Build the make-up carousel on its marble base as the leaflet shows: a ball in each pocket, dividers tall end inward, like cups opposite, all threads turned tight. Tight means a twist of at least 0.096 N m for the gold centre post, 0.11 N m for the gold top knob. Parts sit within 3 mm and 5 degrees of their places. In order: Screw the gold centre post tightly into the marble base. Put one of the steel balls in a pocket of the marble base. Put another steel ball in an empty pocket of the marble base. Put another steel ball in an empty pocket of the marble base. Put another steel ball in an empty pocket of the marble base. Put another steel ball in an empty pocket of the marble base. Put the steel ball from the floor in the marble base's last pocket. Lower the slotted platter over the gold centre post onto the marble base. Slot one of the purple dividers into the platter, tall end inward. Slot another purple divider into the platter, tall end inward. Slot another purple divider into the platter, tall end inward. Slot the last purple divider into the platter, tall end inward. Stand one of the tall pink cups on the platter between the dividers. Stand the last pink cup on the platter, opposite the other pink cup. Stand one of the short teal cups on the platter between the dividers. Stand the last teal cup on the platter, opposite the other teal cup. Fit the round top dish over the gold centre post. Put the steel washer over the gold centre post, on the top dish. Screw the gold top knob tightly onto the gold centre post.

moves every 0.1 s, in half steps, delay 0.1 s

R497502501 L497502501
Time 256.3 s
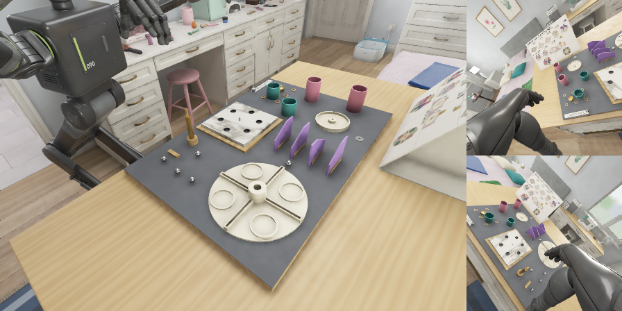C541 R449541401500600500593500464096t515488623i521606624m504606625r487607622l472604602e374527360 L509541492500600500407500536096t515512623i521394624m504394625r487393622l472396602e457538559

B503501498
B511505492
L500502500 B522511483
B532516474
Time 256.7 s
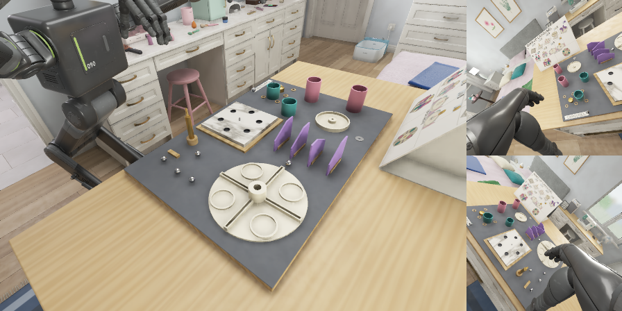C541 R450540400500600500593500463096t515488623i521606624m504606625r487607622l472604602e375527360 L511540490500600500407500537096t515512623i521394624m504394625r487393622l472396602e460538559

B542520467
B549522463
B555524458
B558526455
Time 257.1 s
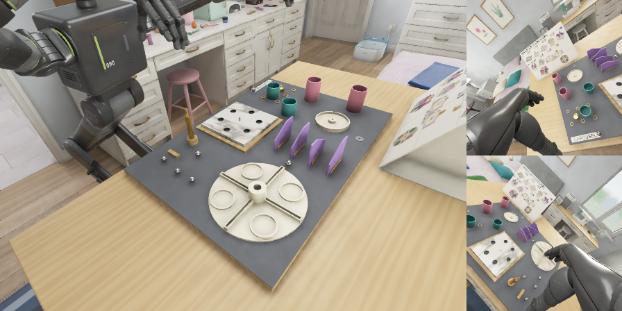C541 R462541392500600500589500454096t515488623i521606624m504606625r487607622l472604602e382527359 L533541476500600500411500546096t515512623i521394624m504394625r487393622l472396602e485538550

B559527454
B557525456
B554524459
B548521463
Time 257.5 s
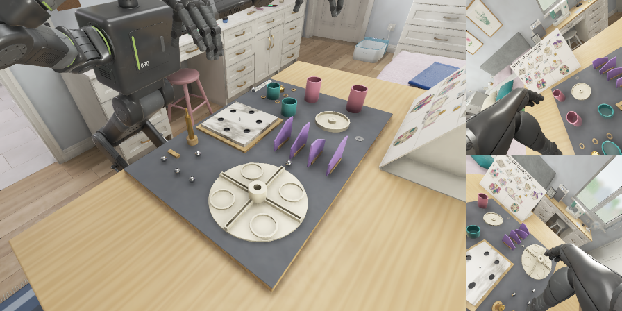C541 R481542381498600500582501442096t515488623i521606624m504606625r487607622l472604602e390527357 L562544454498600500418499558096t515512623i521394624m504394625r487393622l472396602e519538533

B538517471
B529513476
B520509484
hold
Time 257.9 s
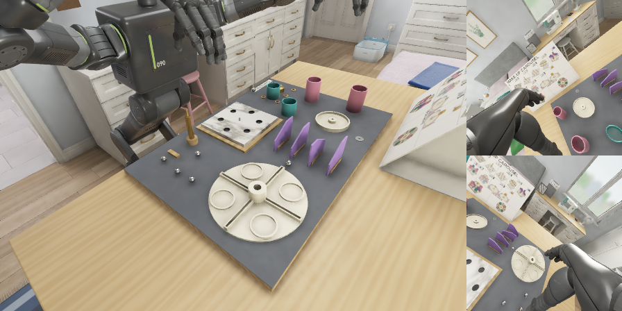C541 R483541370500600500576500435096t515488623i521606624m504606625r487607622l472604602e392530354 L570541436500600500423500564096t515512623i521394624m504394625r487393622l472396602e541535513

hold
hold
hold
hold
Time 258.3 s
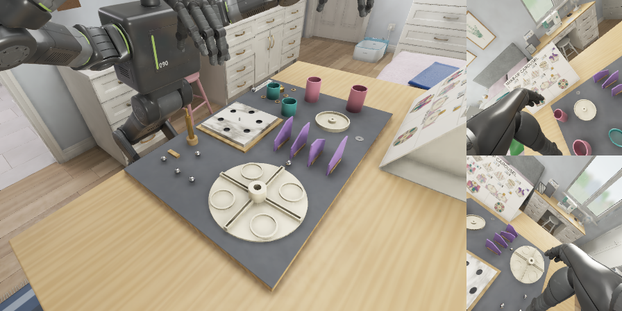C541 R484540371500600500576499435096t515488623i521606624m504606625r487607622l472604602e393529353 L571540437500600500424501565096t515512623i521394624m504394625r487393622l472396602e544535511

hold
hold
hold
hold
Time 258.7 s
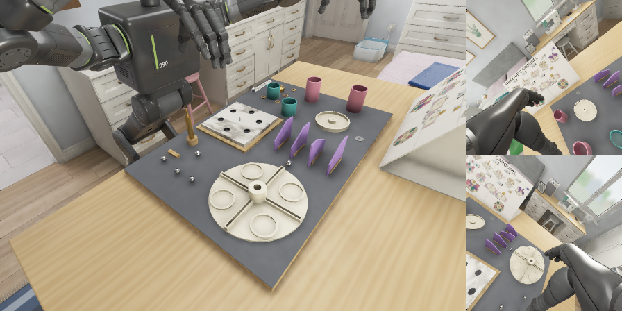C541 R485541369500600500576500435096t515488623i521606624m504606625r487607622l472604602e394530354 L572541435500600500424500565096t515512623i521394624m504394625r487393622l472396602e544535510

hold
hold
R496504498500500500500 L496500498
Lr500501500
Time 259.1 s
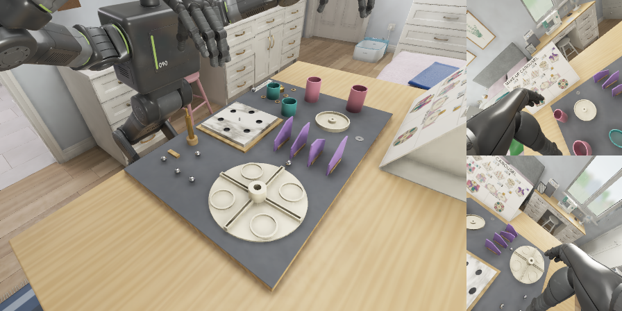C541 R485541370500600500576500435096t515488623i521606624m504606625r487607622l472604602e394530354 L571541436500600500424500565096t515512623i521394624m504394625r487393622l472396602e544535510

R496502500 L496500500i501500500m501500500r500518501l500505503
Li502500500r500547490l503533506
Lm502500500r502563461l507560489
Li502500500r502546449l507559461
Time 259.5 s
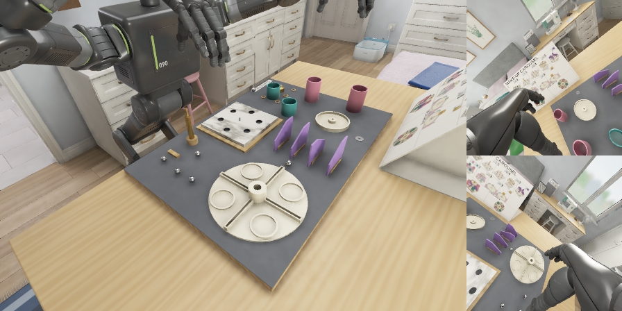C541 R484541370500600500576500435096t515488623i521606624m504606625r487607622l472604602e394530354 L571541436500600500424500565096t515512623i522395624m505394625r487426619l474415609e544535511

Lr502521459l503532455
hold
Lr501501496l500498489
Lr500500498l501500495
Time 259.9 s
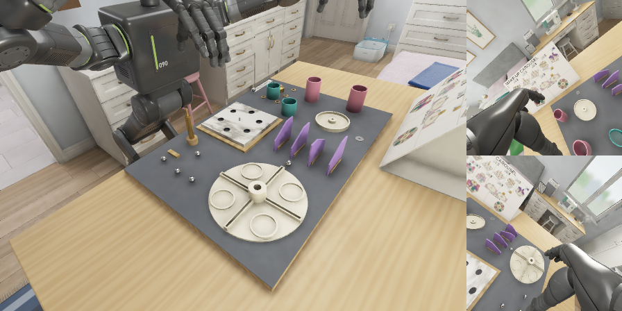C541 R484541370500600500576500435096t515488623i521606624m504606625r487607622l472604602e394530354 L571541436500600500424500565096t515512623i524395624m506394625r490461571l478461564e544535511

Rr500499500 Lr500499496
Ri501500500m501500500r500482501l500495503
Ri502500500r501452490l503467506 Lr500500498l500500499
Rm502500500r502437461l507440489 Lr500500499
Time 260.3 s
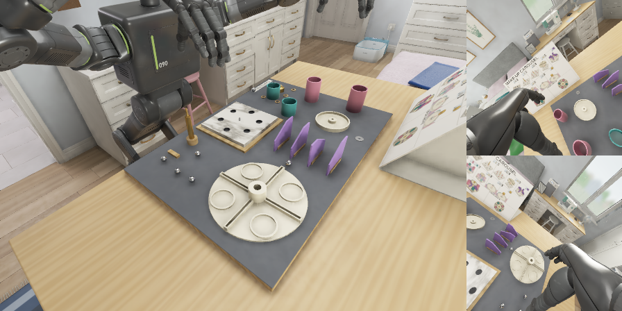C541 R484541370500600500576500435096t515488623i522606624m504606625r488597623l472602604e394530354 L571541436500600500424500565096t515512623i524395624m506394625r490460567l479461560e544535511

Ri502500500r502454449l507441461 Lr500500499
Rr502480458l502468454
Rr501497482l501493468
Rl501501491
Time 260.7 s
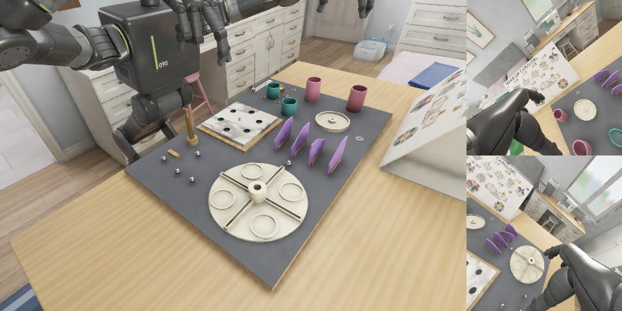C541 R484541370500600500576500435096t515488623i524605624m506606625r490540572l478538567e394530354 L571541436500600500424500565096t515512623i524395624m506394625r490460566l479461560e544535511

Rr500500495l501501496
R497502496
R501500494497496496500r500501497
R507498490492492494500l500500499
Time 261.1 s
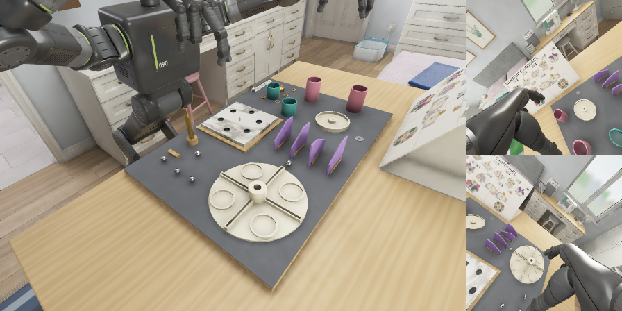C541 R485541370500600500576500435096t515488623i524605624m506606625r490540566l479539560e394530354 L571541436500600500424500565096t515512623i524395624m506394625r490460566l479461560e544535511

R514496485487486491500
R521494481481480488500
R528490476476476486500
R531484473470472485500
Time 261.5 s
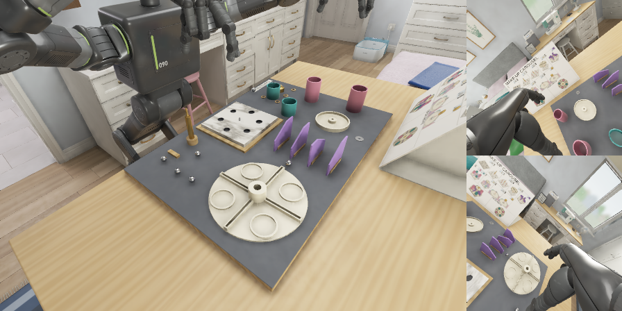C541 R488540368505599491581491442096t515488623i524605624m506606625r490540567l479539560e393531353 L571541436500600500424500565096t515512623i524395624m506394625r490460566l479461560e544535511

R535478470461468483500e542478510
R537472467453464481500e540480509
R538466468444462481500e537482507
R537460469436460481500
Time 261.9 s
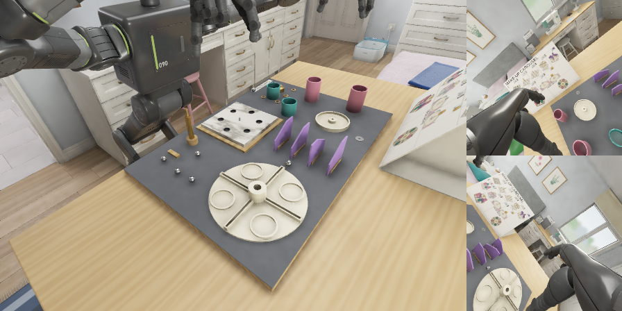C541 R497534360522591466589467470096t515488623i524605624m506606625r490540567l479539560e391533352 L571541436500600500424500565096t515512623i524395624m506394625r490460566l479461560e544535511

R536452473425458481500
R533444478415458482500
R530438488406458482500
R524432501397460482500
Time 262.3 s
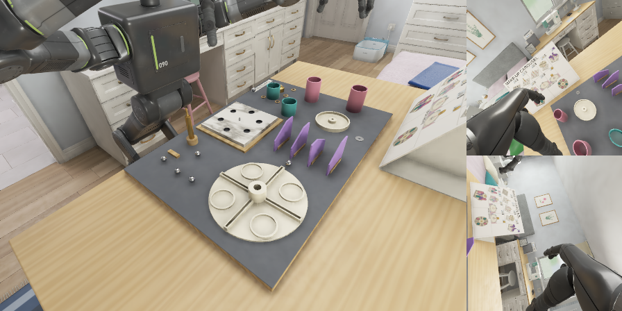C541 R505522355545560434587453517096t515488623i524605624m506606625r490540567l479539560e389536352 L571541436500600500424500565096t515512623i524395624m506394625r490460566l479461560e544535511

R516432517388462483500
R506436532379464483500
R497442550373468482500
R490452569366470478500e531504495
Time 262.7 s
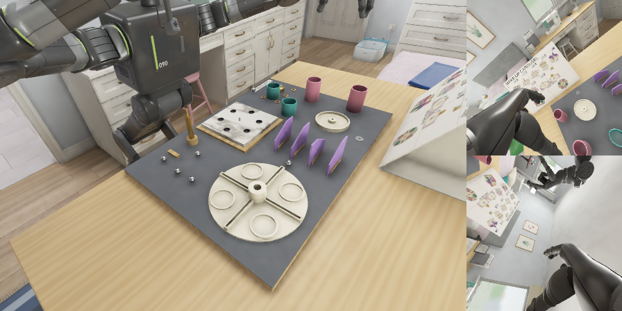C541 R510506359568496426571479567096t515488623i524605624m506606625r490540567l479539560e384539351 L571541436500600500424500565096t515512623i524395624m506394625r490460566l479461560e544535511

R482468587362472476500e536504495
R473490600359472473500e533500496
R460512612359472470500e529498496
R450540618359472468500e530498497
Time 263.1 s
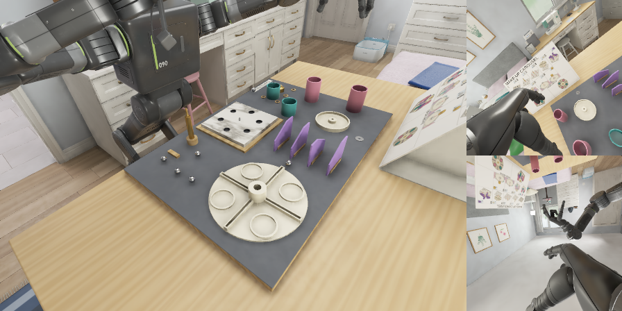C541 R506499380571434476559539571096t515488623i524605624m506606625r490540567l479539560e380544351 L571541436500600500424500565096t515512623i524395624m506394625r490460566l479461560e544535511

R443564619361470465500e530490497
R435584613361466460500e528480498
R431596604361464456500e534472499
R428604587362464454500e535470497
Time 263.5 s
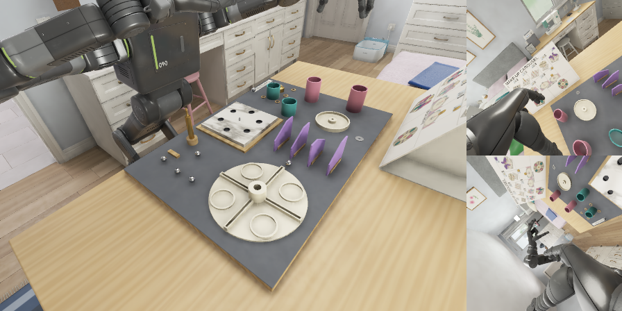C541 R494511406550436558564573526096t515488623i524605624m506606625r490540567l479539560e376549351 L571541436500600500424500565096t515512623i524395624m506394625r490460566l479461560e544535511

R431604566367464452500e538460499
R434604543370462451500e541458498
R441604520374460453500e546456498
R450598497381460457500e548456497
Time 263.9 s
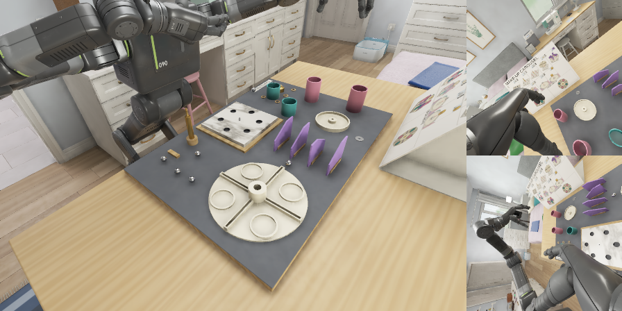C541 R480534421518500598584552485096t515488623i524605624m506606625r490540567l479539560e372548351 L571541436500600500424500565096t515512623i524395624m506394625r490460566l479461560e544535511

R458592477389462463500
R464582460395462468500
R470572447402466476500
R475560438409468482500
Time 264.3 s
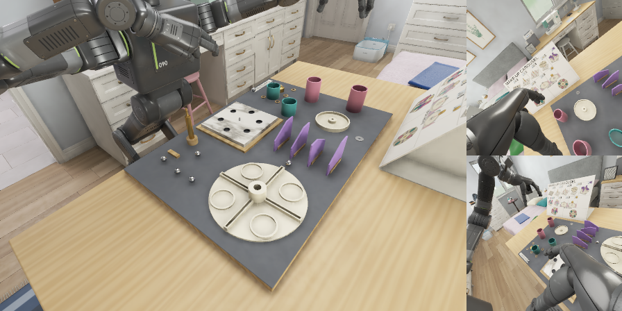C541 R472554416503566575597515483096t515488623i524605624m506606625r490540567l479539560e371547352 L571541436500600500424500565096t515512623i524395624m506394625r490460566l479461560e544535511

R478548436418472486500
R481536435429474490500
R485526441439478492500
R486518446448482497500
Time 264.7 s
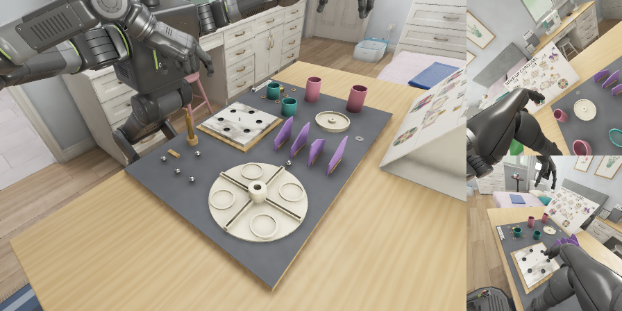C541 R468564402500595531600501498096t515488623i524605624m506606625r490540567l479539560e369545353 L571541436500600500424500565096t515512623i524395624m506394625r490460566l479461560e544535511

R487512454456486498500
R490508462467490499500
R492504471478494500500
R494502481487496500500
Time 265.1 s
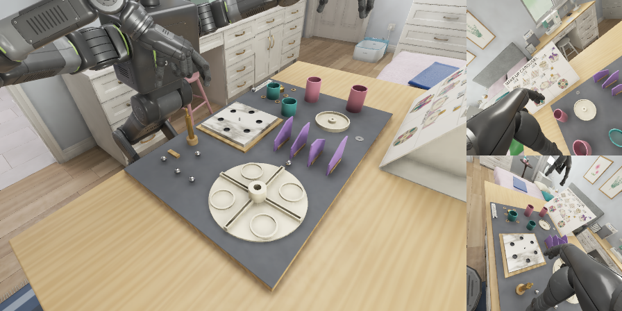C541 R467566393500600504600500507096t515488623i524605624m506606625r490540567l479539560e369545353 L571541436500600500424500565096t515512623i524395624m506394625r490460566l479461560e544535511

hold
hold
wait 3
R494504495
hold
